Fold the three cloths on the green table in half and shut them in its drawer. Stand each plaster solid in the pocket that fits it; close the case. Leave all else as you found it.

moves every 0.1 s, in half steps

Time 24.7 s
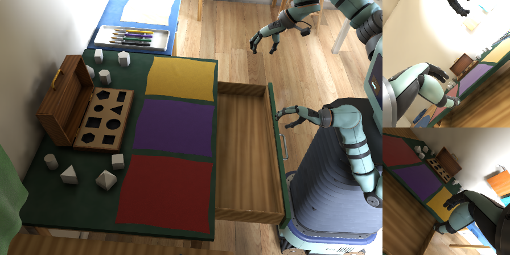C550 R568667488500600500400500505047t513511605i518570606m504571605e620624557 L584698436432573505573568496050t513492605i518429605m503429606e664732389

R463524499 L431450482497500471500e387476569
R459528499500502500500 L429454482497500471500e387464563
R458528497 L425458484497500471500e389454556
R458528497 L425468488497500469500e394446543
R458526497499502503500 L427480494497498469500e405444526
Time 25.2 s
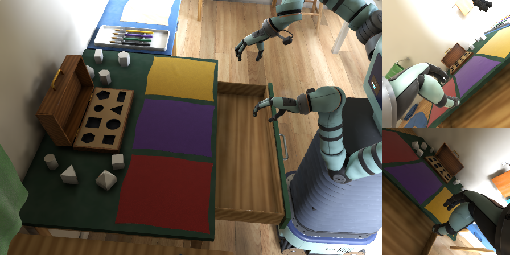C550 R556675488501600500400501506049t513509605i518571606m504571605e614630553 L564688432456590504589544493050t513492605i518429605m503429606e634722405

R462524495 L430486497499498468500e415442513
R463524493 L431492499499498468500e422440502
R463526493 L432494500497498469500e426440492
R466524494 L434496502497500471500e430438484
R470522494 L442498499498500473500e439442481
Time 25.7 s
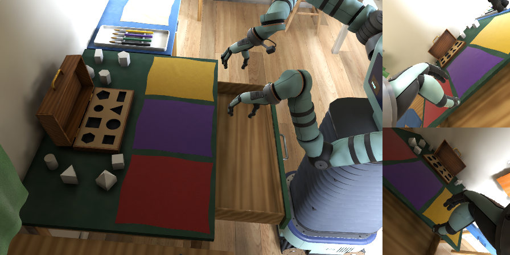C550 R545683487500600500400500507049t513509605i518571606m504571605e609635548 L545687432485599502599515492050t513492605i518429605m503429606e613705406

R476516492 L452496497498498477500e449448479
R483510494 L467496498498498484500e462458478
R490506495 L480496497500498489500e476470481
R497502497 L489496498e486482486
L497498497
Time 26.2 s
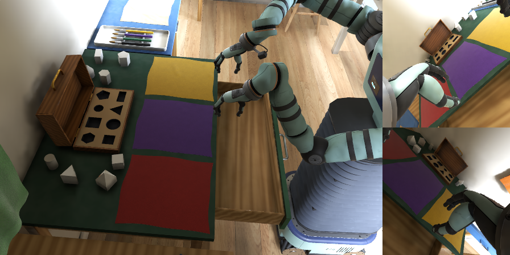C550 R540687485500600500400500507049t513509605i518571606m504571605e607638546 L537687432500600501600500492050t513492605i518429605m503429606e604695403

R502496499 L501498497500498500500
hold
L504496499500500500500
hold
hold
R506492498
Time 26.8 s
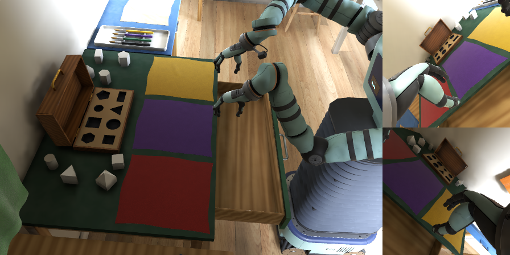C550 R540687485500600500400500507049t513509605i518571606m504571605e607638546 L537687432500600501600500493050t513492605i518429605m503429606e604695403

hold
hold
hold
L502496499e491494478
Le480482441
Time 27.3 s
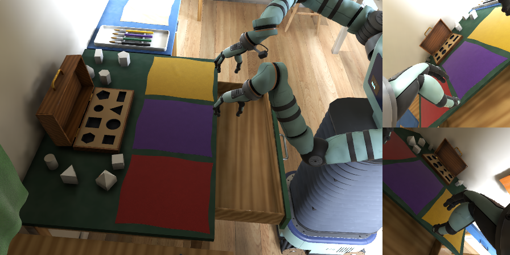C550 R540687485500600500400500507049t513509605i518571606m504571605e607638546 L536687432500600501600500493050t513492605i518429605m503429606e604695401

Le472468416
Le471454408
Le474440409
Le479428416
Le483420427
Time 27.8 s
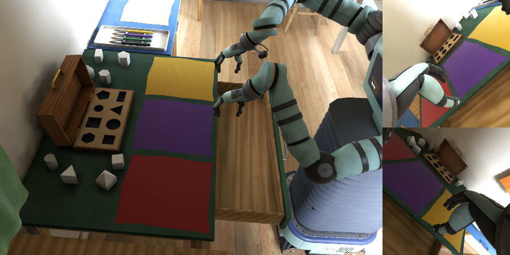C550 R540686485500600500400500507049t513509605i518571606m504571605e607638546 L536687432499600500600501493050t513492605i518429605m503429606e597681378

Le487414439
L502496499e491410450
L502496499e494408462
Le498432477
hold
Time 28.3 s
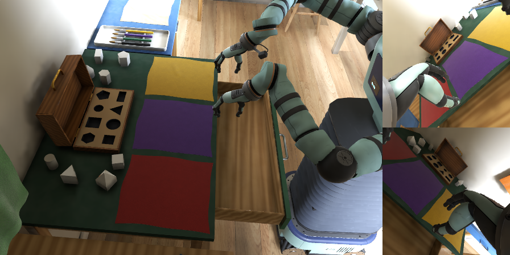C550 R540686485500600500400500507049t513509605i518571606m504571605e607638546 L536687432499600500600501493050t513492605i518429605m503429606e595658365

hold
hold
hold
B501497500
B503488500
B507476500
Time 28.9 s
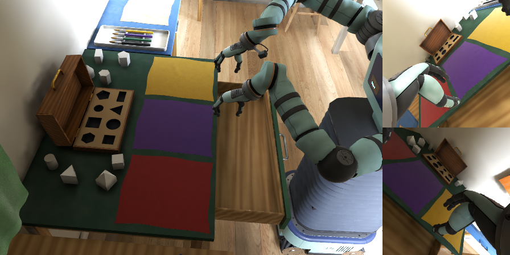C550 R540686486500600500400500507049t513509605i518571606m504571605e606638548 L536687433500600501600500493050t513492605i518429605m503429606e595658367

B510464499
L499498513 B513454499
B515446499
L503496501 B516442499
B516442499
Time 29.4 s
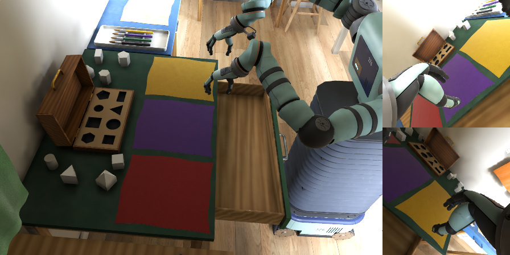C550 R533687515500600500400500507049t513509605i518571606m504571605e600638575 L529687461500600501600500492050t513492605i518429605m503429606e588658394

B515444499
B514449499
B512457500
B509466500
B506478499
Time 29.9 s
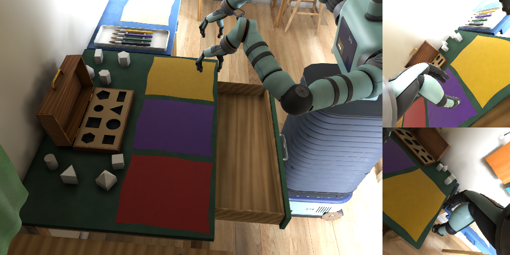C550 R527687542500600499400500507049t513509605i518571606m504571605e594638601 L523687488500600500600500492050t513492605i518429605m503429606e582658420

B503491499
hold
hold
hold
hold
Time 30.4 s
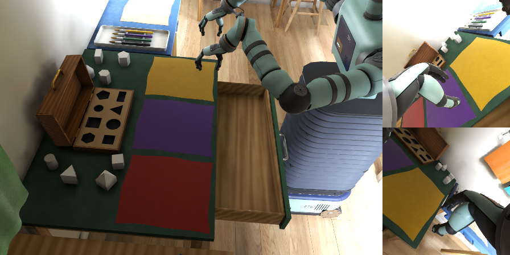C550 R527686543500600500400500507049t513509605i518571606m504571605e594638603 L523687489500600501600500492050t513492605i518429605m503429606e581658423

hold
hold
hold
hold
R494502500 L494502502
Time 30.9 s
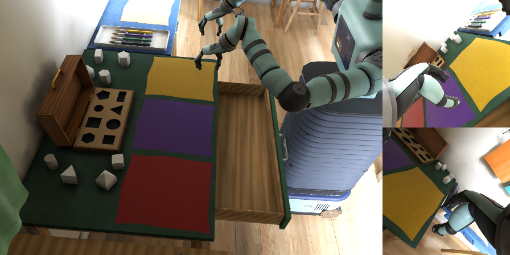C550 R527686543500600500400500507049t513509605i518571606m504571605e594638604 L523687490500600501600500492050t513492605i518429605m503429606e581658423

R482508503 L481508507
R470518505 L470516511
R461526504 L461524515
R453534505 L450534515
R446544506 L446542516
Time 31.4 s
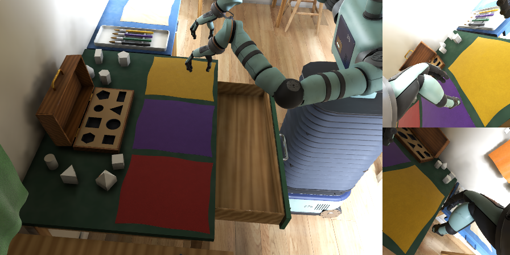C550 R517693545500600500400500507049t513509605i518571606m504571605e590643599 L513693493500600501600500492050t513492605i518429605m503429606e579661431

R446550504501502502500 L448550516
R452554503 L451554512
R463554504 L462552506
R471548503 L472548504499500503500
R478546500 L479544502
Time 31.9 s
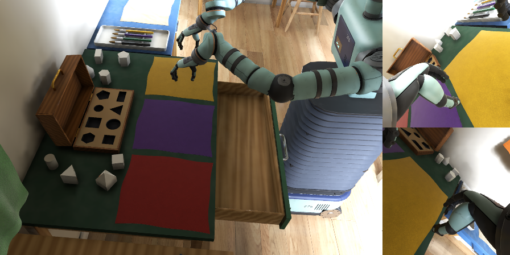C550 R504708546500600500400500508049t513509605i518571606m504571605e586653590 L500709496501600500600499492050t513492605i518429605m503429606e578667443

R485544499500500500500 L483542500
R487544501 L487544499
R489540500 L491542499
R494532500 L496532500
R498520501 L498518501
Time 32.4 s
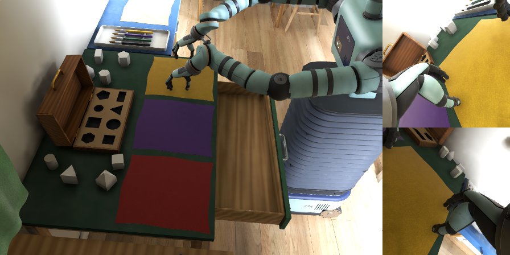C550 R500720546501600500400501508049t513509605i518571606m504571605e585661585 L496721496500600500600500492050t513492605i518429605m503429606e579672449

R502508499 L502506499
hold
hold
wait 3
L504496500
L507494502
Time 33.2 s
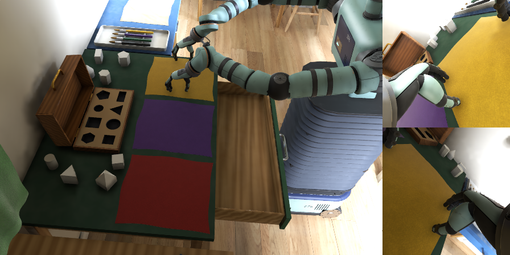C550 R499722546500600500400500508049t513509605i518571606m504571605e584662584 L495722496500600500600500492050t513492605i518429605m503429606e579672450

hold
L504496499
hold
hold
R503500501 L504500499
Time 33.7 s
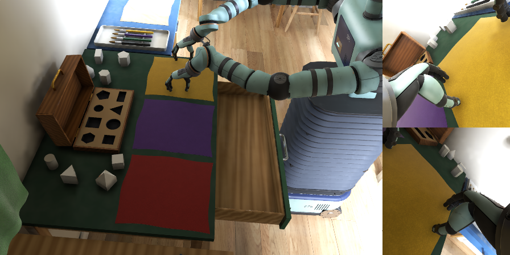C550 R499722546500600500400500508049t513509605i518571606m504571605e584662584 L495722497500600500600500492050t513492605i518429605m503429606e579672450

R503504501 L504504499
R504506499 L506506498
R504506499 L506506498
R504506499 L504506499
R504504500 L504506500
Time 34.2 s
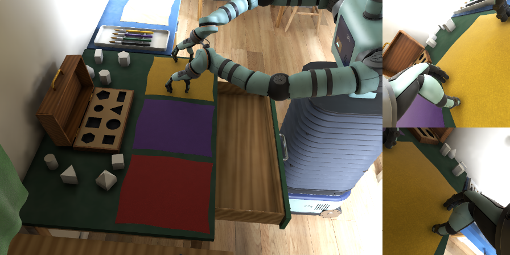C550 R499724546500600500400500508049t513509605i518571606m504571605e585663583 L495724497500600500600500492050t513492605i518429605m503429606e579673450

R503502501
hold
hold
hold
R504500500t500505500i500497500m500495500 L504500499t500494500i500505500m500505500
hold
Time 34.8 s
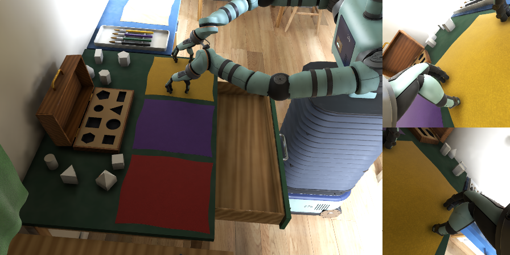C550 R499725546500600500400500508047t513510605i518570606m504570605e585664583 L496725497499600500600501492047t513490605i518432605m503429605e580673451

L504500499i500505500m500505500
R504502499t500504500i500496500m500495500 Lt500496500i500505500m500501500
Rt500504500m500495500 Lt500496500i500505500
Ri500496500 Lt500496500i500505500
Rt500504500i500495500m500495500 Lt500496500i500505500
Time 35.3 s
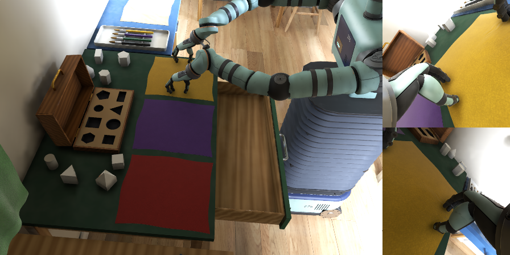C550 R499725546500600500400500508041t513514605i518567606m504567605e585664583 L496725497499600500600500492040t513487605i518439605m503429605e580673451

Rt500504500i500494500m500495500 Lt500496500i500505500m500501500
Rt500505500m500495500 Lt500495500i500505500
Ri500493500m500494500 Li500505500
Rt500505500i500493500m500494500 Lt500494500i500505500
Rt500505499i500492499 Lt500493500i500505500m500501500
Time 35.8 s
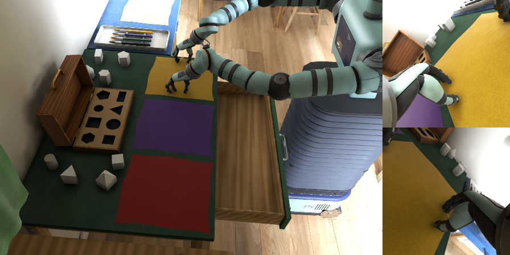C550 R499725546500600500400500508032t513518605i518564606m504561606e585664583 L496725497500600500600500492036t513486605i518446605m503429605e580673451

Rt500506500i500496499m500494500 Lt500498499i500505500
Rm500494500 Li500505500
Rt500504500m500494500 Li500505500
Rt500505500m500499500 Li500505500
Rt500505499m500499499 Li500506500
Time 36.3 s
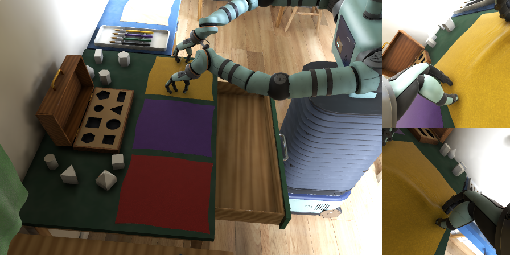C550 R499725546500600500400500508022t513524605i518560605m504558606e584664583 L495725497500600500600500492031t513484604i518451606m503430605e580673451

Rt499505500 Li500507499
Rt500505500 Lt500491499i499508497m500504499
Rm500499500 Lt502474493i498518491m500510498
Rt500506500 Lt500497500i500502499m500505500
Rt500507499 Lt500500501i500495502m500504500
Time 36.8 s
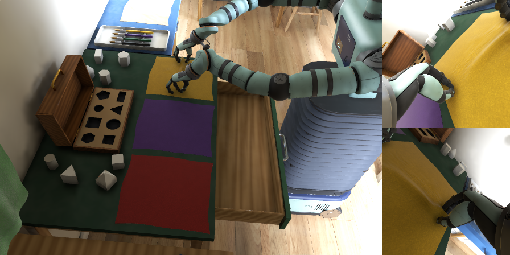C550 R500725546500600500400500508020t513527606i518560605m504558605e584664583 L496725496500600500600500492012t513472603i518461603m503435604e580674451

Rt501509497i500495499m500497499 Lt500503502m500504501
Rt503526489i499483496m500491497
Rt505538477i499474490m500486494 Lt500497501
Rt506535476i499476489m500486495 Lt500496500m500505500
Rt505528480i499479490 Lt500496500m500505500
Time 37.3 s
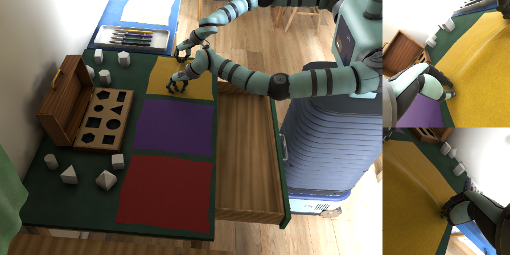C550 R499725546500600500400500508000t514541601i518552604m503551603e584664583 L495725497500600500600500492014t513474605i517456605m503438605e580673451

Lt500495500m500505500
Rt504529479i498478489m501490495 Lt500495500m500505500
Ri498477489m501489495 Lt500495500m500506500
Lt500494500m500506500
Rt504529479 Lt500493499m500506499
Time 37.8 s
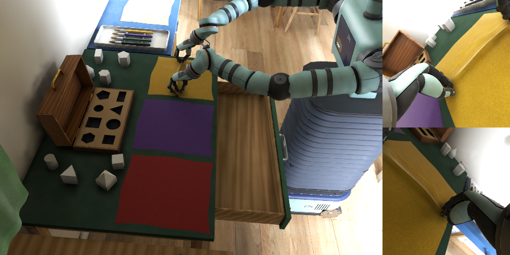C550 R500725546500600500400500508000t514542601i517552604m504550604e585664583 L496725497500600500600500492008t513470606i517456605m503444606e580673451

Rt504530478i499476488m500489495 Lt500497499m500506499
Ri499475488 Lt500498499m500506500
Lm500505500
Lt500496499i500501500m500502500
Lt502480492i499511495m500506497
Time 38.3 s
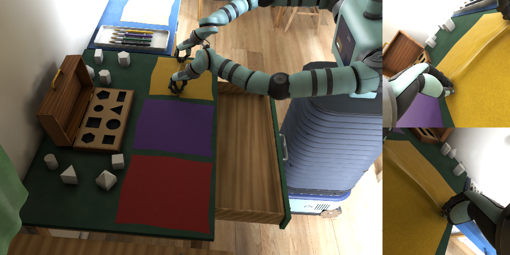C550 R499725546500600500400500508000t515542601i518552604m504550604e585664583 L495725497500600500600500492002t513467605i517457605m503449606e580673451

Rm500488495 Lt505466481i498521488m501511494
Lt500498501i501502500m500501500
Lt502501502i501503500m500497502
Rm502488494 Lt503503503
Lt503497501i500503499
